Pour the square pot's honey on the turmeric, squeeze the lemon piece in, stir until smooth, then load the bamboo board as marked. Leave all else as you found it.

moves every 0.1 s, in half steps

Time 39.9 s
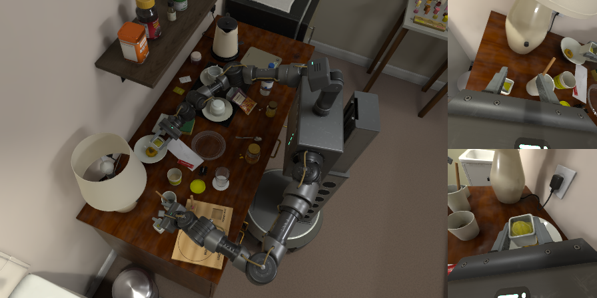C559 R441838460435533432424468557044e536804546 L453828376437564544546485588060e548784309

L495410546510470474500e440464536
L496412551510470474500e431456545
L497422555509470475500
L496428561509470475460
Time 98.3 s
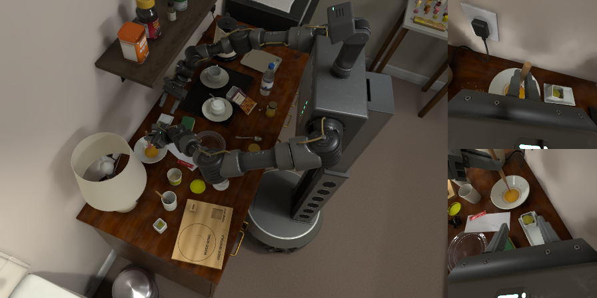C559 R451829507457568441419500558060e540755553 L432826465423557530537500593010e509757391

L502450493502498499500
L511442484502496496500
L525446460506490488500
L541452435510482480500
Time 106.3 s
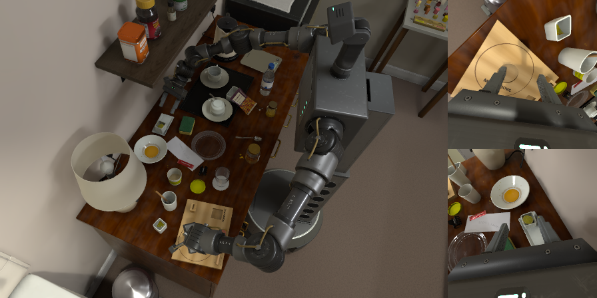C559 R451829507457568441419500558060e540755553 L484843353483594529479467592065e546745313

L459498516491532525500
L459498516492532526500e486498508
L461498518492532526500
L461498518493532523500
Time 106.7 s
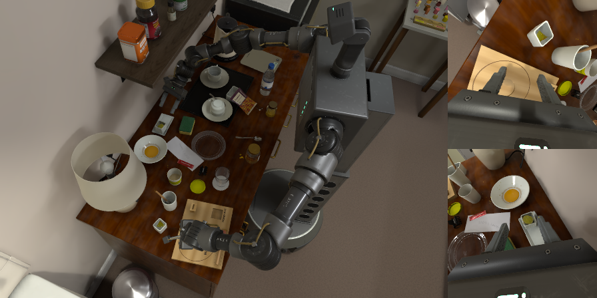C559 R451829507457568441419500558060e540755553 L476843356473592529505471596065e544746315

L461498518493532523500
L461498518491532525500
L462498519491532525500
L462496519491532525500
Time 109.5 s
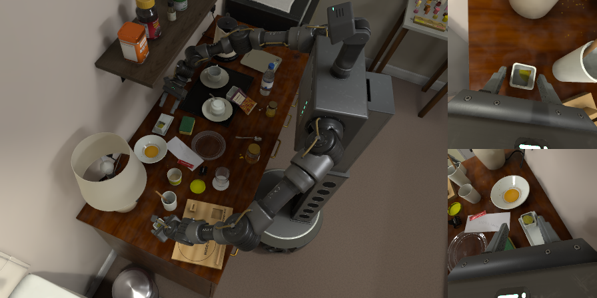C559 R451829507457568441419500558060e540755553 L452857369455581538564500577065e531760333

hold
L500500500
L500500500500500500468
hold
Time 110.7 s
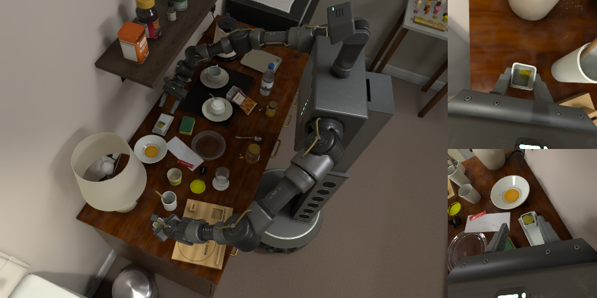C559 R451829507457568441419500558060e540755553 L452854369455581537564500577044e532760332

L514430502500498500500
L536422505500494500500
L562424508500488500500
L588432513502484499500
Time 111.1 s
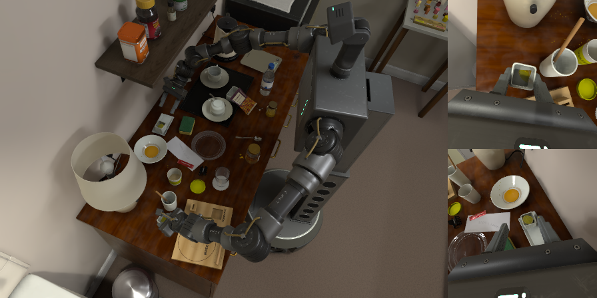C559 R451829507457568441419500558060e540755553 L459840370453581534559501580044e537751322

L603442516503480500500
L615460518502480499500
L617472518500480500500
L620486519500480500500
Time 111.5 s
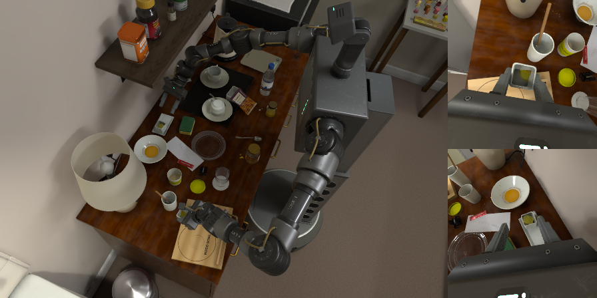C559 R451829507457568441419500558060e540755553 L481833373448581528548501588044e549745311

L623496519500480500500
L624504520502480499500e535494480
L623512519502480499500e535508486
L621520520501480502500e532526493
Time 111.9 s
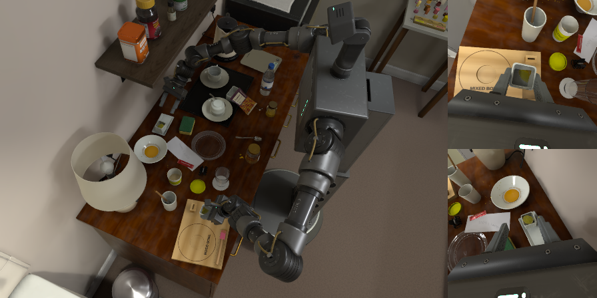C559 R451829507457568441419500558060e540755553 L504834377445581521536500593044e557744307

L617530518500480500500
L612536517500482500500
L597536514500484500500
L575532508500486500500
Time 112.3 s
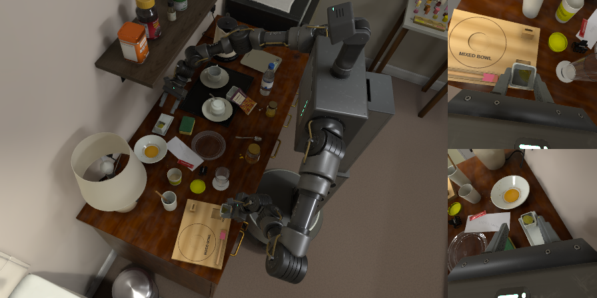C559 R451829507457568441419500558060e540755553 L525840380444581515525500597044e563755307

L545522503501490502500
L521510501501494502500
hold
hold
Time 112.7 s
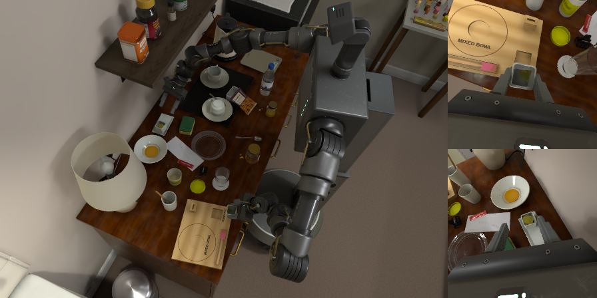C559 R451829507457568441419500558060e540755553 L529842380443581513521500598044e567762309

L498500501
hold
L494502502
L485504504
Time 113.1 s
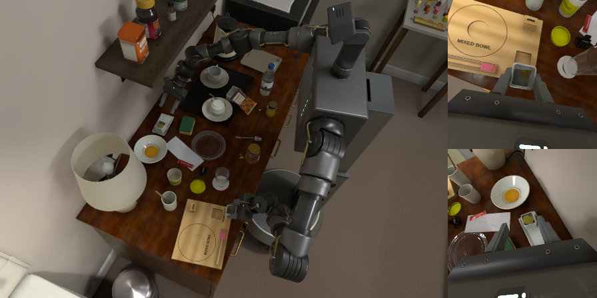C559 R451829507457568441419500558060e540755553 L528843380443581513521499598044e567762309

L470510508
L456516511
L447522513
L444524513500498500500
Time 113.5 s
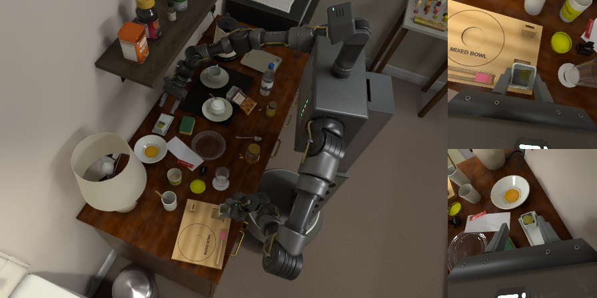C559 R451829507457568441419500558060e540755553 L520846383442581513521500598044e562762311

L453526511e465504520
L469526509
L484528505
L494530502
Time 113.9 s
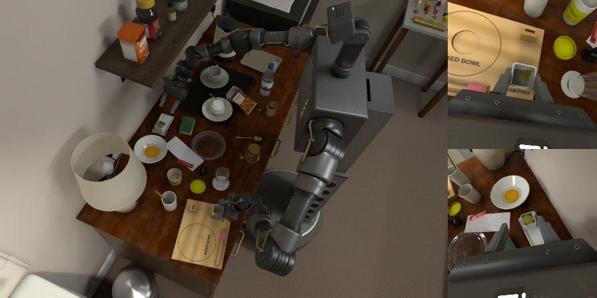C559 R451829507457568441419500558060e540755553 L514851384442581513520499598044e557763314

L499528498
L502526499
L501520502
hold
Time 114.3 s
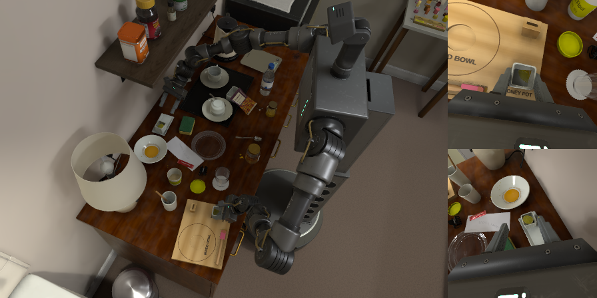C559 R451829507457568441419500558060e540755553 L514856384442581512520500598044e557766316

L500502500500500500526
L500502500500500500500
hold
hold
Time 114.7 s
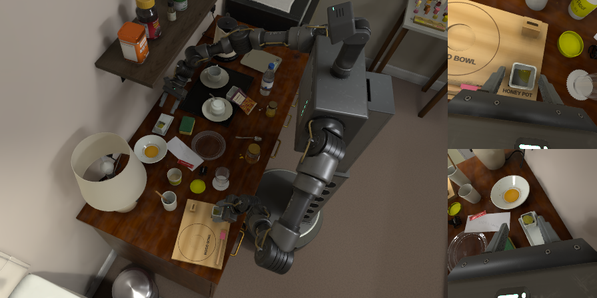C559 R451829507457568441419500558060e540755553 L514856384442581512520500598070e557767316

hold
hold
L502492499
L502480499
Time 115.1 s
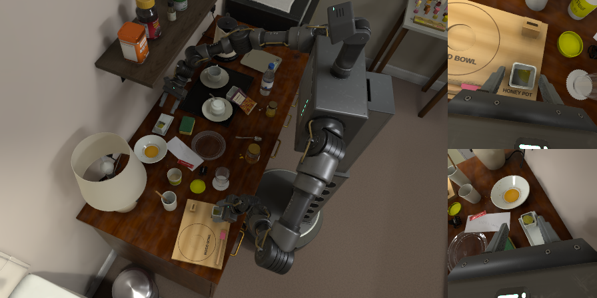C559 R451829507457568441419500558060e540755553 L514855384442581512520500598070e557767316

L502460499
L506440501
L500428510504496499500
L490428526510488500500
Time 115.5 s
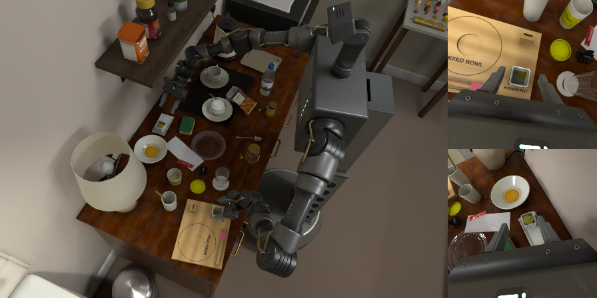C559 R451829507457568441419500558060e540755553 L514844385442581513519498598070e558761313

L473438544518480501500
L461452558523472500500
L453464567526470500500e444510538
L449470572527468502500e439514545
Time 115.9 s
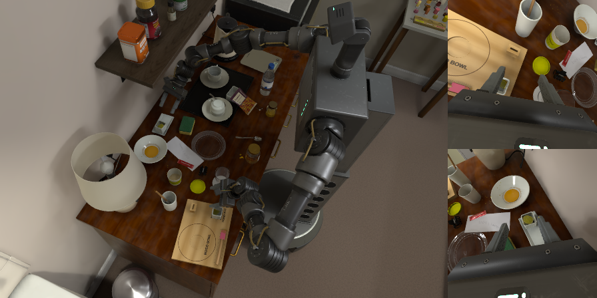C559 R451829507457568441419500558060e540755553 L507835396439578514502484599070e551761316

L451476573528468501460
L452480572528468501500
L451484573528468501500
L449488572528466501500
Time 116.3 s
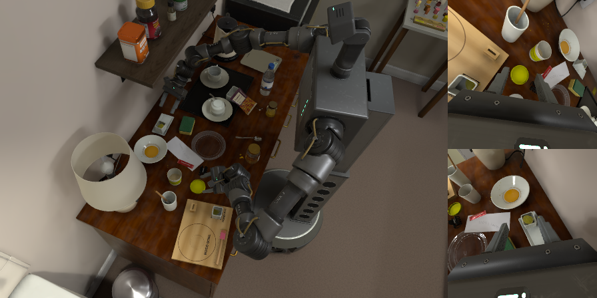C559 R451829507457568441419500558060e540755553 L498832409436575515482466592047e540765327

L448490573528466501500
L449494575528468501500e469544572
L451498573528468501500e475542572
L451500573528468501500e478540570
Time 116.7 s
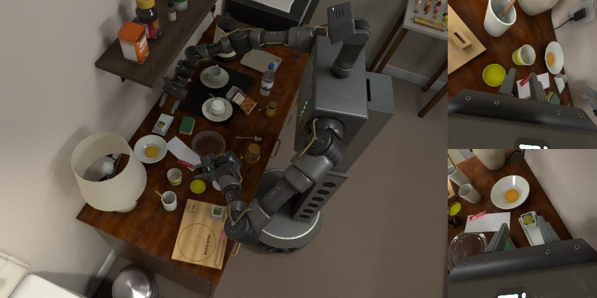C559 R451829507457568441419500558060e540755553 L488831423432572514463450578030e534773340

L449502572528468501500e481536570
L449504572528468501500e476528571
L451508571528468501500e473520574
L452512569527468502500e473514574
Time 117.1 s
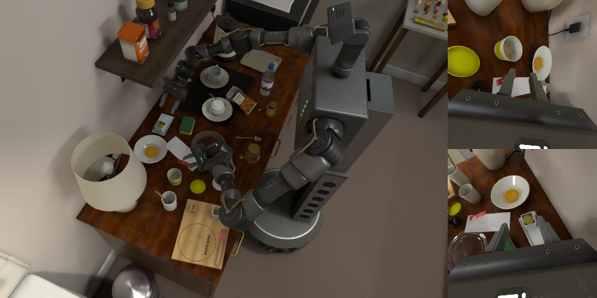C559 R451829507457568441419500558060e540755553 L478832437429569513449437558030e530779353

L452518569527468502500
L453522567527468502500
L453526567528468501500
L454530565528470501500
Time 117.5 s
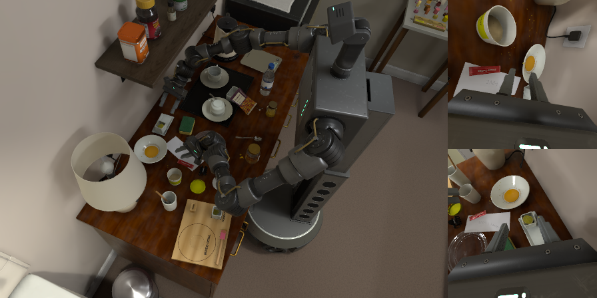C559 R451829507457568441419500558060e540755553 L469837450426567509439428534030e526782369

L456536564528470501500
L458540560527470502500
L465536552524472502500
L475528540517480502500
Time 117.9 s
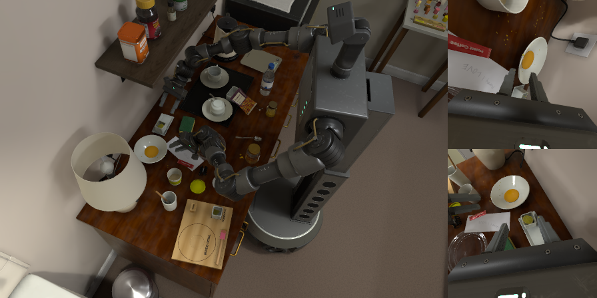C559 R451829507457568441419500558060e540755553 L461844461424565506436424509030e526785385

L484516522511488501500
L493508508
hold
hold
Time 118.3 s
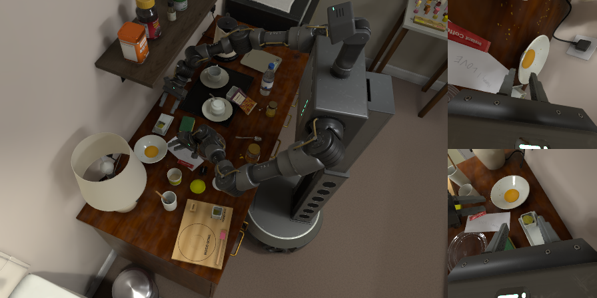C559 R451829507457568441419500558060e540755553 L460845463424564506436423504030e527786390

hold
L494506502
L486514501
L477524500
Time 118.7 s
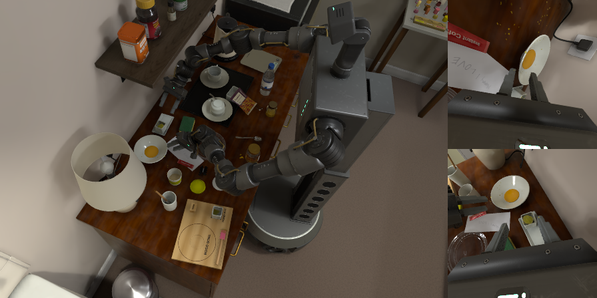C559 R451829507457568441419500558060e540755553 L458847463424564506436423505030e527786391

L472530499
L467532500
L468530502
L470526503
